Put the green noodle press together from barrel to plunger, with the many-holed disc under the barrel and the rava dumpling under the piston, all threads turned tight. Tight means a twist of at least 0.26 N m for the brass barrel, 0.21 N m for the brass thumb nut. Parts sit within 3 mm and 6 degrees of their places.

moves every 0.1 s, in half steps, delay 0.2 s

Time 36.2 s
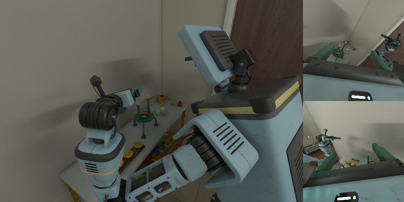C525 R545535434402507482481493598110e625593482 L469551376518507598595471484110e461624315

hold
B504502506
B513508520
B525515538
B535521552
B540524560
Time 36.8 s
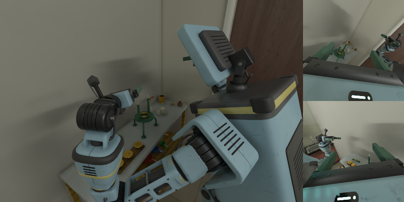C525 R537535433403507476476492597110e612593486 L464551371513507599595472490110e458624310

B539524559
B533520550
B522513535
B510506516
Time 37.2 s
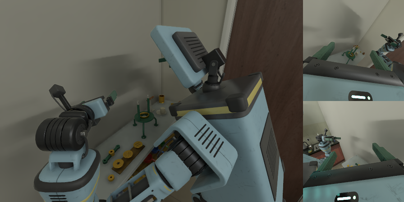C525 R503535430409508460460493591110e571593494 L442552356496507600596471506110e449624295

hold
hold
hold
hold
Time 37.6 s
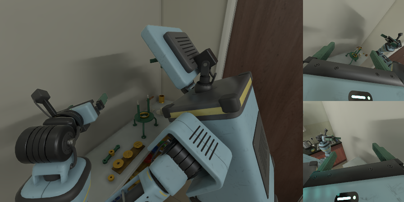C525 R500535428410507458457493590110e564593495 L441551353493507600595471508110e448624292

hold
hold
hold
hold
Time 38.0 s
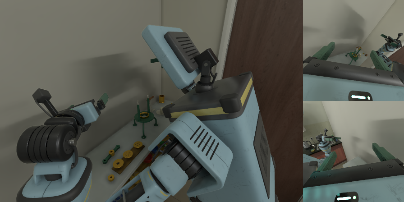C525 R499535428410507458457493590110e565593495 L441551353493507600595471508110e448624292

hold
R499506510499502498467 L501510504498500501463
R503514522499506496500 L504522509494500502500
R504526543497512492500 L509540521488500503500
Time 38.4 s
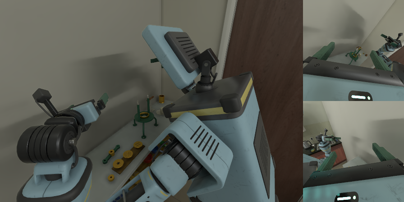C525 R499536429410508458458493590103e565593495 L441552353493507600596472509103e448625292

R505536562496516491500 L513558530483500504500
R506550582496522486500 L515580538477502505500
R509558597495526484500 L515596545473502506500e524534501
R511564603493528483500 L504604550470502505500e524530501
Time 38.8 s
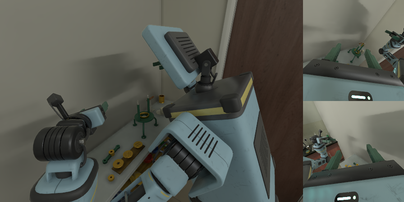C525 R500543441406514469468498595077e575598497 L443564359493519598596476511073e451629292

R511566608492530481500 L494606552468502506500e521522496
R510566610493530483500 L489606553467502508500e517516496
R510568610493530483500 L490606554468502506500
R510568610496532483500 L494604557470502505500
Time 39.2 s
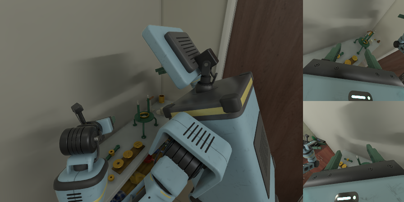C525 R502557464404525488489506599077e593605498 L442586371493540591597483515073e456635291

R513566611495532484500 L501604557471502507500
R512566609495532484500 L510604556471502507500
R513566611495532484500 L518602553473502506500e503514519
R515568610495532484500 L527602549473502506500e506518527
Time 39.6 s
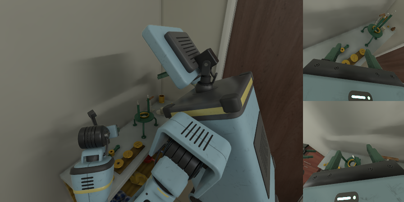C525 R505572488407536509513510599077e606609496 L442609383492559580598491516073e458637292

R515568610496532486500 L534600545473504506500
R514566608496534486500 L539594537476504504500
R516566607496534486500 L540588529481502503500
R516566607496534486500 L537576519485502503500
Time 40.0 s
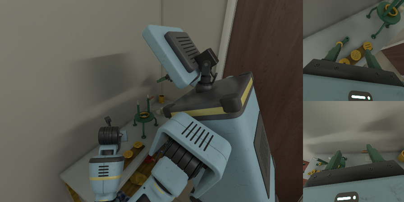C525 R507584508414545526534511594077e612610494 L448628392492572569599497515073e459640296

R517566609495534489500 L529560512491502501500
R517566609495534489500 L520542506496500501500
R517566606497532488500 L514528503
R517564606498534489500 L506512501
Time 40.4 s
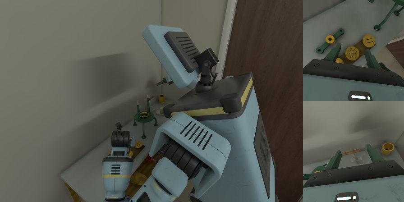C525 R511600535430555546559509580077e612612493 L455644396491578562599500514073e464645298

R517564606498534489500
R516564604498534489500 L500500500
R516564604499534491500
R514564598500534493500
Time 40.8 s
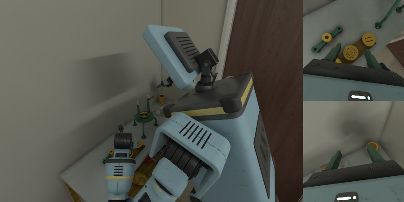C525 R515614558448561560578505563077e606614494 L456645396491578562599500514073e464646298

R514564587500530493500
R509562564499522496500
R505558540501514497500
R501546516
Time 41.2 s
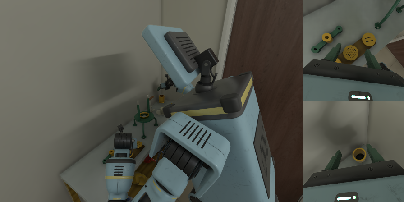C525 R518627575464563568589501547077e598616494 L456645396491578562599500514073e465646298

R501530504
R498514501500500500500
hold
hold
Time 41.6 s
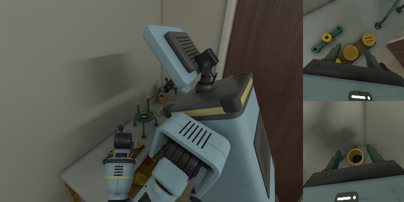C525 R519636579467564570590500543077e595618493 L456645396491578562599500514073e464646298

hold
L500508500
L497516499
L497522499
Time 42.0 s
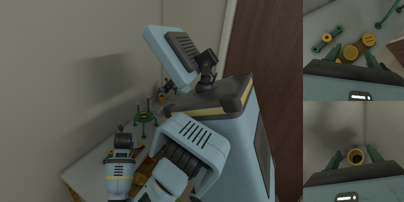C525 R518636579467564570590500543077e594618493 L456645396491578562599500514073e464646298

L497526499
L499530498
L499528498
L500522500
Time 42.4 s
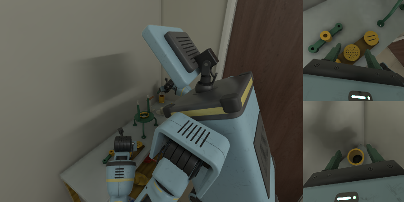C525 R518636579467564570590500543077e594618493 L455651396491578562599500514073e467647295

L500516500
hold
hold
L500500500
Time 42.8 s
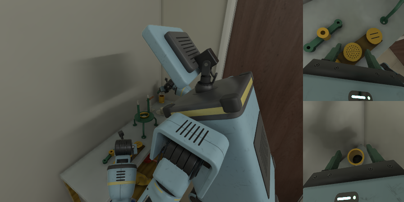C525 R518635579467564570590500543077e594618493 L455655396491578562599500514073e469647294

L500500500500500500497
hold
L500500500500500500497
L500500500500500500497
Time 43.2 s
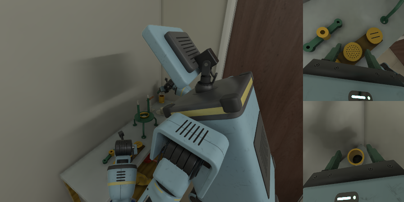C525 R518635579467564570590500543077e594618493 L455655396491578562599500514070e469647293

hold
L500500500500500500497
hold
L500500500500500500497
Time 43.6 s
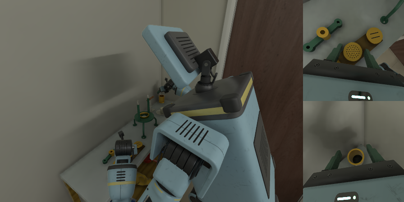C525 R518635579467564570590500543077e594618493 L455655396491578562599500514064e469647293

hold
L500500500500500500497
hold
L500500500500500500497
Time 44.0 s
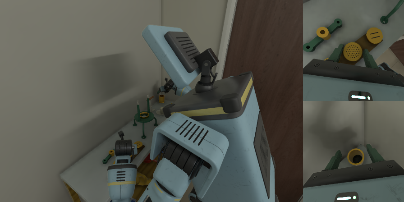C525 R518635579467564570590500543077e594618493 L455655396491578562599500514058e469647293

hold
L500500500500500500497
hold
L500500500500500500497
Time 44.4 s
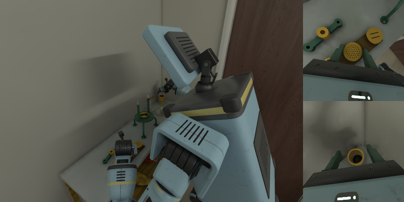C525 R518635579467564570590500543077e594618493 L455655396491578562599500514056e469647293

L500500500500500500497
L500500500500500500497
L500500500500500500497
L500500500500500500497
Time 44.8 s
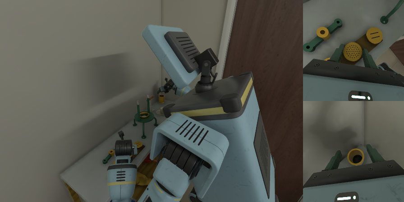C525 R518635579467564570590500543077e594618493 L455655396491578562599500514056e469647293

L500500500500500500497
L500494500500500500497
L500486500500500500497
L502470506500498500497
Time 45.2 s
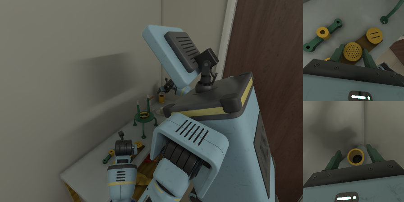C525 R518635579467564570590500543077e594618493 L455655396491578562599500514056e469647294

L507454517500494500497
L517446537500488500497
L532450563500480500497
L547456579500472500500e479502629
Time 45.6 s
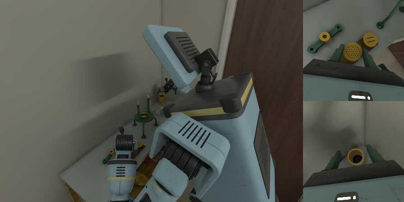C525 R518635578467564570590500543077e594618493 L457646399488578562598500519056e465648302

L558458581500468500500e467478632
L560458580501468502497e462458635
L558458581500468500497e471446641
L558460584500466500497e484434642
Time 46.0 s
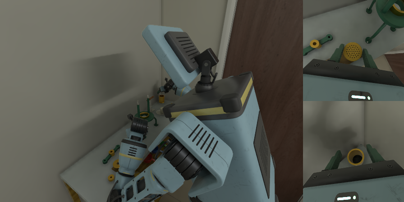C525 R518636579467564570590500543077e594618493 L468637417475578558592500540056e459644331

L557460587500466500500e494422640
L558460584502468499500e493398631
L556460581502468499500e493374620
L549462578501468502500e511372608
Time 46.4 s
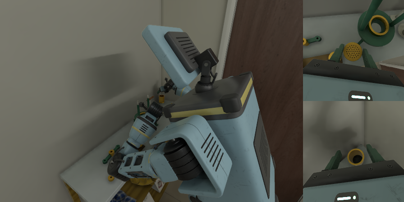C525 R518636579467564570590500543077e594618493 L481629435462578549579500561056e456627361

L542466578500470500500e533394593
L526476572502476499500e533416569
L495490561502486499500e511432536
L472500545502494499500e495448511
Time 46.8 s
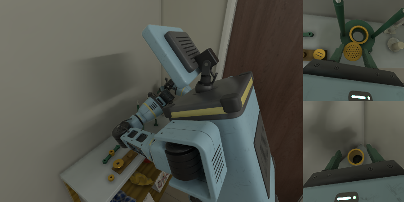C525 R518636579467564570590500543077e594618493 L489622451451578540564501577056e461604381

L470504527e489468498
L482504512502500499500e491484497
L493502504e496496498
L498500501e499498498
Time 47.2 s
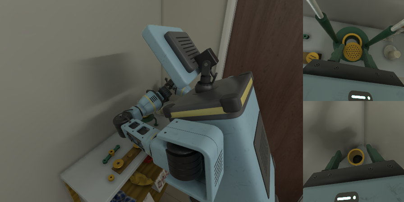C525 R518636579467564570590500543077e594618493 L484623458450578539561500579056e460596382

hold
hold
hold
L492502506
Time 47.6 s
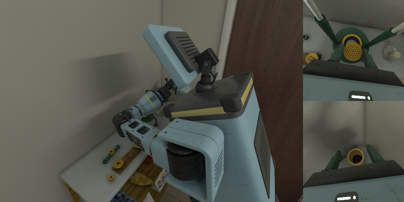C525 R518635579467564570590500543077e594618493 L484623458450578539562500579056e460595382

L482506509499500498500e492488496
L471512514e487476494
L467516519499500498500e486472493
L474518515e491482494
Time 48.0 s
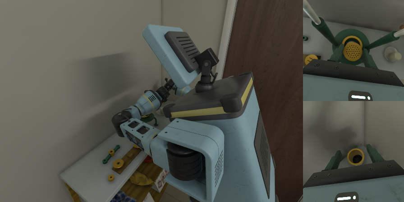C525 R518635579467564570590500543077e594618493 L481624460451578538561500579056e458593381

L486514507e495488496
L497516502e499498498
L498514501
R500500500 L500508500
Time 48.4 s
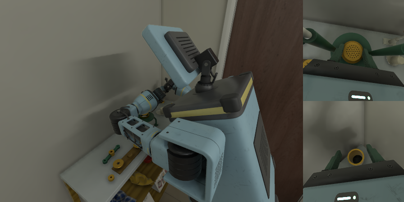C525 R518636579467564570590500543077e594618493 L477628462451578538561500579056e457590380

hold
L502500499501500497497
hold
L500500500500500500500
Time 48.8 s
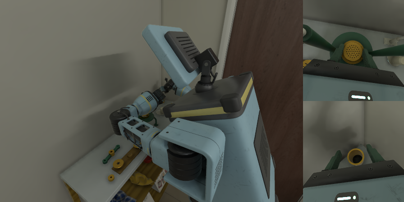C525 R518636579467564570590500543077e594618493 L477629462451578538561500579056e457591380

L501500502500500500497
L501500502500500500497
L500500500
hold
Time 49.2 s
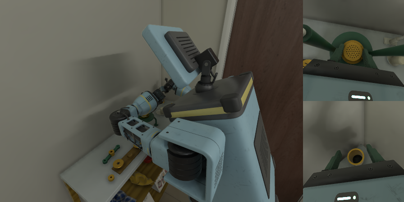C525 R518636579467564570590500543077e594618493 L477629463452579538561499579056e457591380

L500500500500500500510
L500500500500500500507
hold
hold
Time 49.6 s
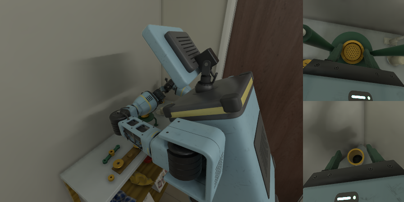C525 R518636579467564570590500543077e594618493 L477629462452579538561499579065e457591380

hold
hold
R502508499 L507496496
R501516497 L517492489
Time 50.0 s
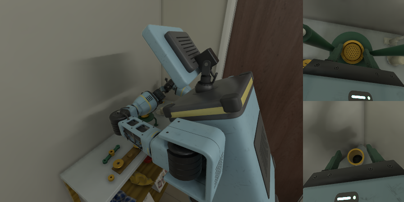C525 R518636579467564570590500543077e594618493 L477629462452579538561499579063e457591380

R502524496 L533482481e503484505
R502530496 L543476471e503464508
R502532496 L551472461e502454506
R501530497 L546474453500500500494e501448502
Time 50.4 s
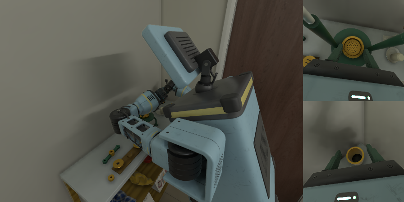C525 R519639578467564570590500543077e595619492 L482626459452579539562499579063e457590381

R500522500 L512484442e477444477
R500518500500500500494 L473502429500502500494e458460454
R499512498 L440516427500504500500e440488431
R497502499500500500494 L424522428500504500497
